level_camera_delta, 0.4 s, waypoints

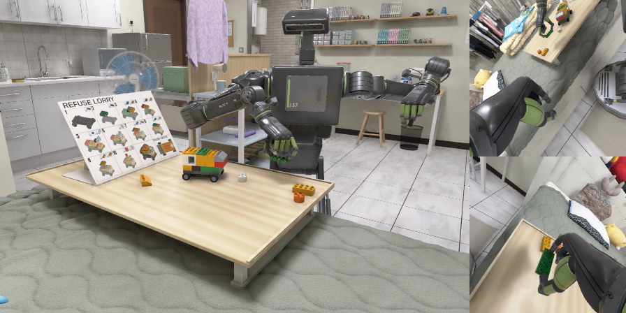R 147 328 1053, 0 100 -1, 76 0 -65, 32, tips 15 14 111, 16 78 111, 6 45 64, -10 43 57, -22 41 52. L 626 243 1203, 0 100 1, 84 -1 54, 8, tips 15 -31 125, 15 -63 125, 6 -44 75, -10 -40 66, -22 -39 59. Base. Camera 529, 0 29 96, 100 0 0

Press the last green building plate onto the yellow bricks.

R439478515500533501485t503518496i503484495m500501499r500500500l500500500 L500500500500500500499t500500500i500501500m500500500r500500500l500500499
